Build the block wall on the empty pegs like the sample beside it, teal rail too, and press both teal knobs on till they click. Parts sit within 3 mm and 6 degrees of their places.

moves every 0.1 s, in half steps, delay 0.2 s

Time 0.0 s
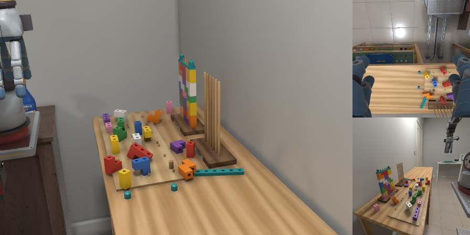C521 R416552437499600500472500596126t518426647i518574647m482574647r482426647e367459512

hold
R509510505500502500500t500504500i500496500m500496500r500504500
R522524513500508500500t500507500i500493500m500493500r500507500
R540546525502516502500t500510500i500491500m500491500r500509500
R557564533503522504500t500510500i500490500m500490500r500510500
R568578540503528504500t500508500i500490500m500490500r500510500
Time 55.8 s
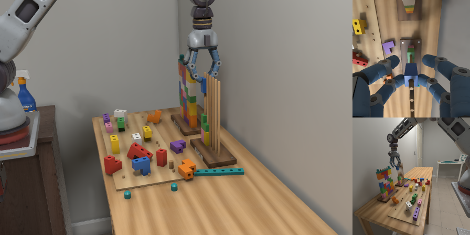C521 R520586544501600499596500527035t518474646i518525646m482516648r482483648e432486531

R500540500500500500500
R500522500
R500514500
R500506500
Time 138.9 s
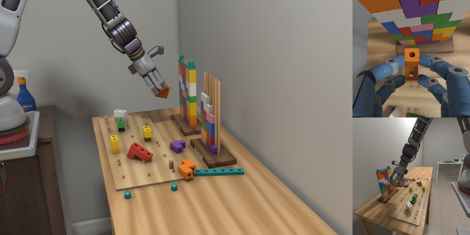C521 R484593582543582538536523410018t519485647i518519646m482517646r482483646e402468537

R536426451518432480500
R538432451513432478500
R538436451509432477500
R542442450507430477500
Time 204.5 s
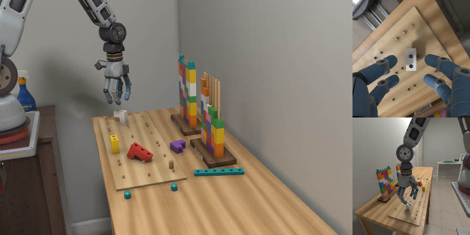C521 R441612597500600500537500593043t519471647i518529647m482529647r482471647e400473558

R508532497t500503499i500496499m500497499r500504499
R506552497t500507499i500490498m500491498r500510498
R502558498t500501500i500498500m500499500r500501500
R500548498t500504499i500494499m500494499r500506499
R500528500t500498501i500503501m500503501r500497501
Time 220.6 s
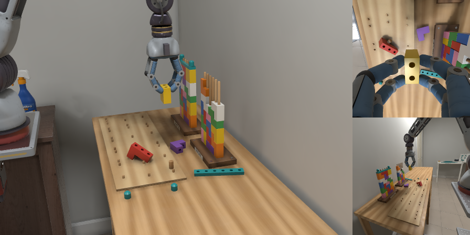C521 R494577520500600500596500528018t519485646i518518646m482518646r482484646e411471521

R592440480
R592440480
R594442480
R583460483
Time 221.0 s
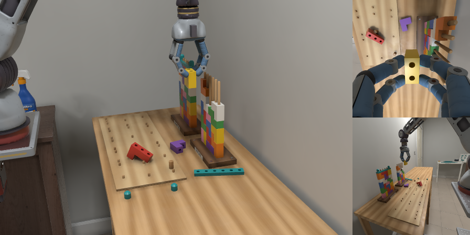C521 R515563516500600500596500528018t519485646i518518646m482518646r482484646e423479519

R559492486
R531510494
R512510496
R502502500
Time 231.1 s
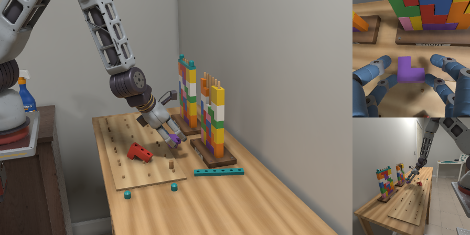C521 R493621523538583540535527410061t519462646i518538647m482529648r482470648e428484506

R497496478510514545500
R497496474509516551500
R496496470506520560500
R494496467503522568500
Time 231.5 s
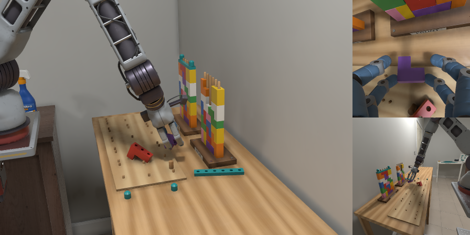C521 R492620519520588543519540410061t519462646i518538647m482529648r482470648e430486504

R493496465497524571500
R495496462493524571500
R495496462487524572500
R495498462485522571500
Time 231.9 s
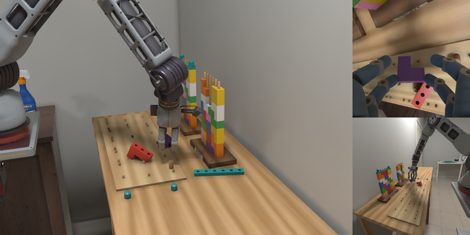C521 R490618511482589543482540410061t519462646i518538647m482529648r482470648e438495501

R493500463481520569500
R493506459478518565500
R494518469480514551500
R495526480486508532500
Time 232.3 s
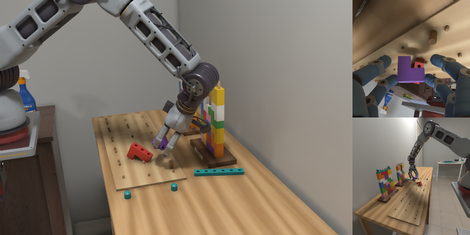C521 R488618504452579538458517411061t519462646i518538647m482529648r482470648e449511498

R497520492494502515500
R500510498
hold
R500500502500500500500
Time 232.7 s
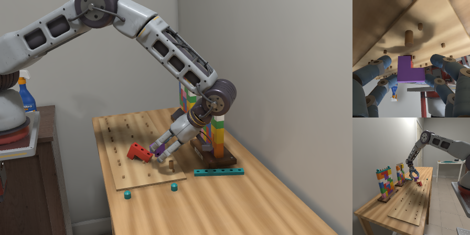C521 R487622500438571534452500412061t519462646i518538647m482529648r482470648e454519497

hold
R500508500
R502522502500498500500
R502530502
R502524502
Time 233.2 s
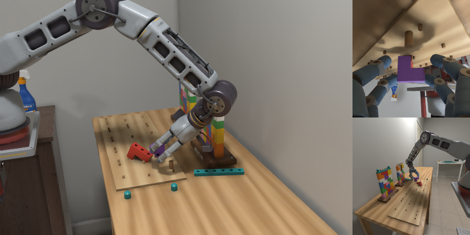C521 R487624500438571534452500412061t519462646i518538647m482529648r482470648e455520497

R500516500
R500510500
R500506500
hold
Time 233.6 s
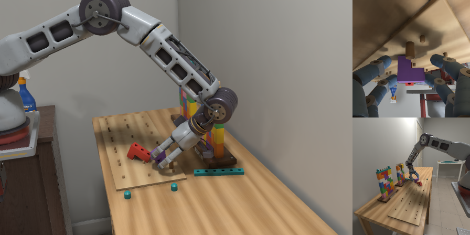C521 R488627501438571533453500412061t519462646i518538647m482529648r482470648e456523497

hold
hold
Rm500514500r500486500
Rm500516501r500484501
Rm500517501r500483501
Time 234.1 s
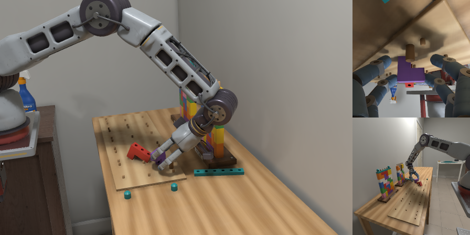C521 R488628501438571533453500412061t519462646i518538647m482529648r482470648e456523497

Rm500509499r500492499
Rm500501498r500500498
Rm500497498r500503498
Rr500503499
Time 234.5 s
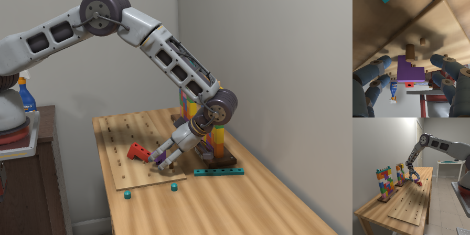C521 R488628501438571533453500412061t519462646i518538647m482546648r482453648e456523497

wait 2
R508486487t500503500i500497500m500497499r500503499
R513472476502498498500t500505500i500495500m500494500r500506500
R501466474516492486500i500495500m500491500r500509500
R483472480531486472500t500505500i500495500m500489500r500510500
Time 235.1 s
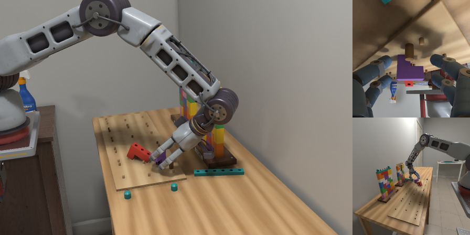C521 R489625498438571534453500412056t519464646i518536647m482540646r482459647e455523496

R478480483543482458500t500505500i500495500m500495500r500505500
R482488486546480450500i500496500m500495500r500505500
R485492490543478444500t500503499i500495499m500495499r500505499
R485492492539478442500t500509498i500486497m500486497r500515497
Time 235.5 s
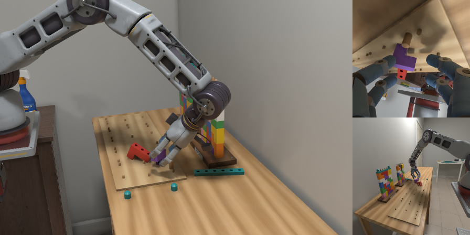C521 R486621495452574546468534412045t519470646i518530647m482531647r482468647e448513490

R485494494537476441500t500500501i500499500m500499500r500502500
R485494492534476437500t500498501i500504501m500503501
R485494494530478436500
R485494492526478434500
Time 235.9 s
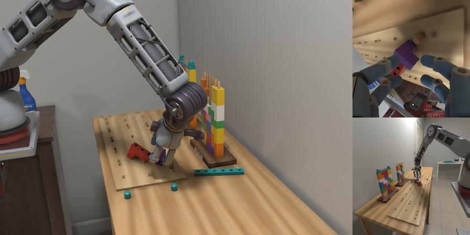C521 R484620494474575560501563422038t519472647i518526646m482526646r482474646e440504484

R485496494521478433500i500501500
R485496494517478431500r500499500
R485496494513480430500
R485496494511480428500
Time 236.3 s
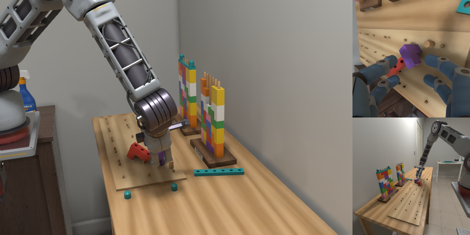C521 R481619494501570571547562437042t519471647i518529646m482528646r482471646e433499479

R485496494507482429500
R485496494503484427500
R481496494499486428500
R481496494495488430500
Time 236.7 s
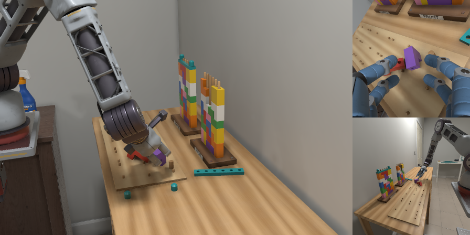C521 R479617493526560576578533447042t519471647i518529646m482528646r482471646e427497473

R485496494494490442500
R489496495495494458500
R494498497497498476500
hold
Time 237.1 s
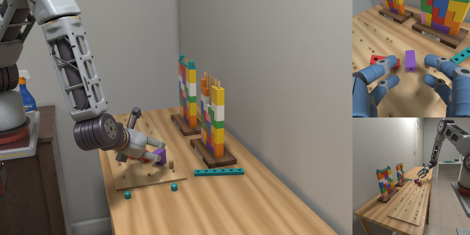C521 R476616492541551576587502451042t519471647i518529646m482528646r482471646e423497468

hold
hold
R504510516500498502500t500502500i500499500m500498500r500502500
R510520529i500497500m500497500r500503500
R520530542t500509498i500487497m500487497r500513497
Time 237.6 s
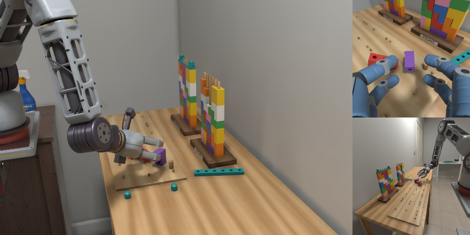C521 R476616492542550576587500451042t519471647i518529646m482528646r482471646e423498467

R524530545t500501500i500498500m500499500r500501500
R521526538
R511514523
R505506507
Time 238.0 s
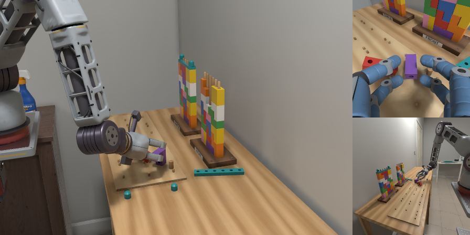C521 R480622500541550576588501452031t519476646i518523646m482522646r482477646e430501471

hold
R500500500
hold
hold
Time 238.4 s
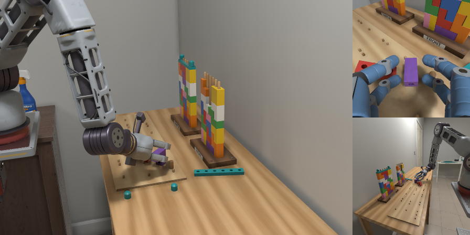C521 R481623502541550576588500452036t519474646i518526646m482526646r482474646e431502471

Rm500491500r500509500
hold
Rm500490500r500510500
Rm500495500
Rm500494500r500506500
Rm500492499r500509499
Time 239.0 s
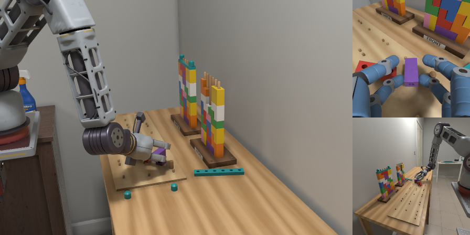C521 R481623502541550576588500452036t519474646i518526646m482518647r482482647e431502471

Rm500489497r500512497
Rm500486496r500514496
Rm500484494r500515494
Rr500515494
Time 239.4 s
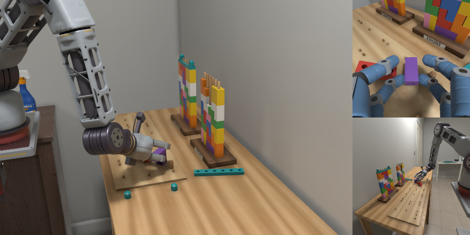C521 R481623502541550576588500452036t519474646i518526646m482517648r482483648e431502471

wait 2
R500478500
R500454500
R503420504
R509402507498500500500
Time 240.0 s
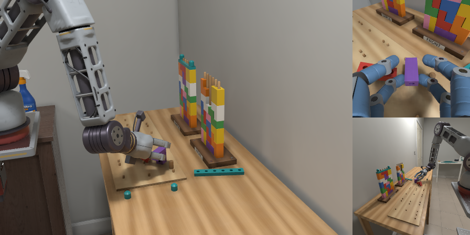C521 R481619502541550576588500452036t519474646i518526646m482517648r482483648e429499473

R520390516488498498500
R529394522473498495500
R537402534455494494500
R541414537440492492500
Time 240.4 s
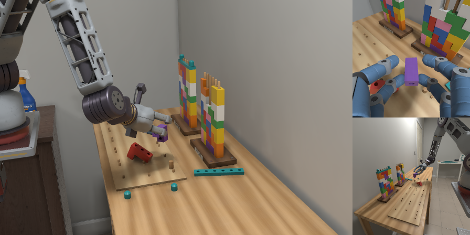C521 R485597505542558570588493453036t519474646i518526646m482517648r482483648e418483485

R546426540432490493500
R545436538433488497500
R545446538436486500500
R545454536440486502500
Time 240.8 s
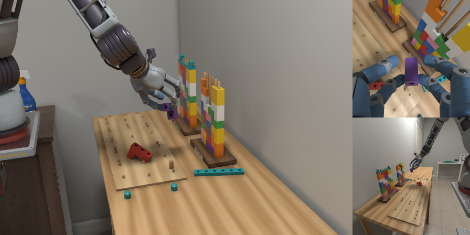C521 R494583511540582541591471469036t519474646i518526646m482517648r482483648e404469506

R541460535444484505500
R541464533446484507500
R543466533445484511500
R545464536443484513500
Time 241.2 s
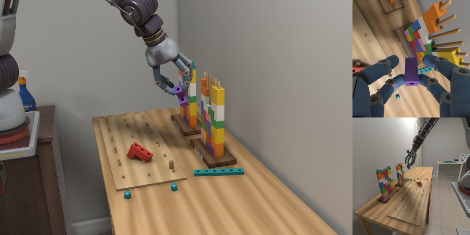C521 R502576517535592515593466489036t519474646i518526646m482517648r482483648e401466517

R549462538440482518500
R554458541438480520500
R563454546439480524500
R567452550441482526500
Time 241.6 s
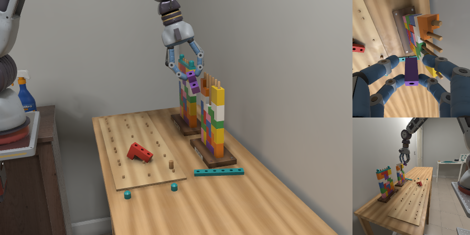C521 R511568524525595481596477514036t519474646i518526646m482517648r482483648e409470526

R556474543454486522500
R538502529472492516500
R518514512487496508500
hold
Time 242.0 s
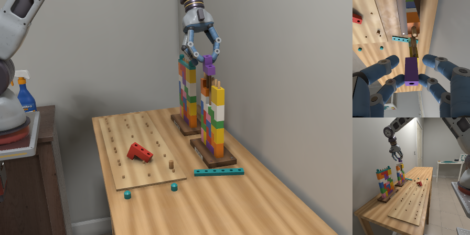C521 R522563532515587453596499527036t519474646i518526646m482517648r482483648e424481538

R500502498
hold
hold
hold
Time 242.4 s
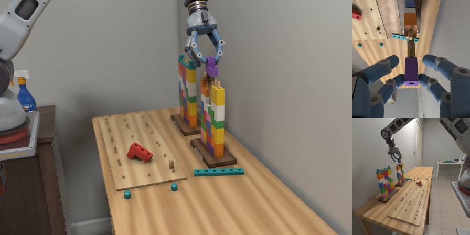C521 R523564532515586452596499528036t519474646i518526646m482517648r482483648e426483539

R500504502496502499500
R500508502492502499500
R499512504
R498512500
R500514500
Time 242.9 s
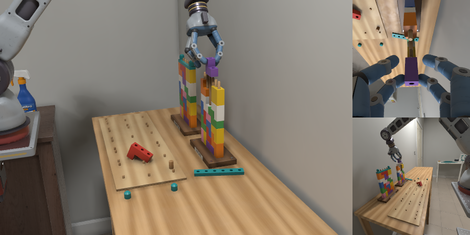C521 R523565532515584449596500527036t519474646i518526646m482517648r482483648e427483540

R502520500
R500542500
R500570500
R502586500
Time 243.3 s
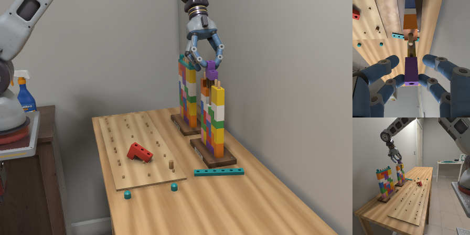C521 R523569532515585449596500527036t519474646i518526646m482517648r482483648e428484540

R502584498
R502566498
R500544498
R500526498
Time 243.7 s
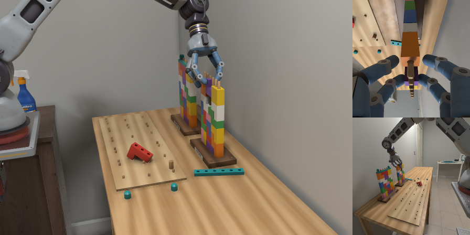C521 R523584533515584449596500527036t519474646i518526646m482517648r482483648e433489542

R501516496
R501508496
hold
hold
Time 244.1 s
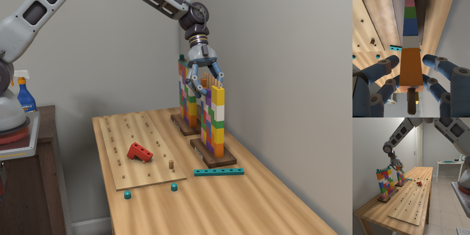C521 R523589532515585449596500527036t519474646i518526646m482517648r482483648e434490542

hold
Rm500510500r500490500
Rm500509499r500491499
Rm500509499r500491499
Rr500495500
Rm500501500r500499500
